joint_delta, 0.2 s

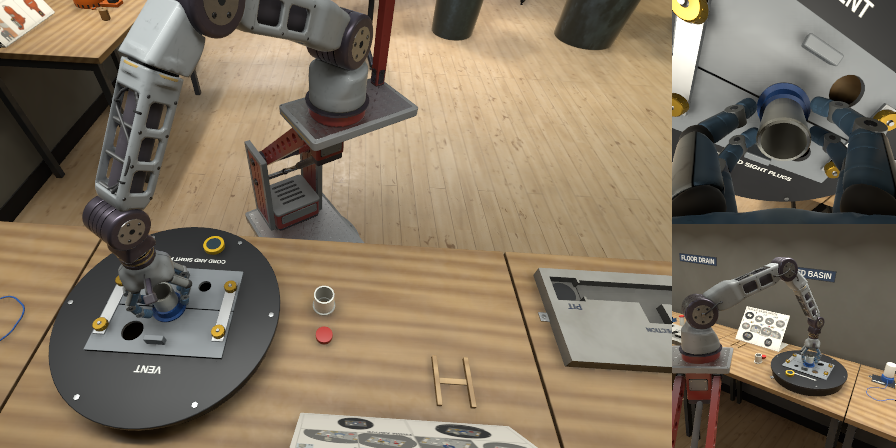R joints 67 58 85 0 37 28, 434 -587 106, 0 0 -100, -8 -100 0, 55, tips 19 -36 146, 18 36 146, -18 36 146, -18 -35 146. Torso joints 564. Base. Camera 968 -509 836, -55 36 -75, 52 85 3

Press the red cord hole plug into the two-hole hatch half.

R499449544506476503497t500503500i500497500m500497500r500503500 B500500500
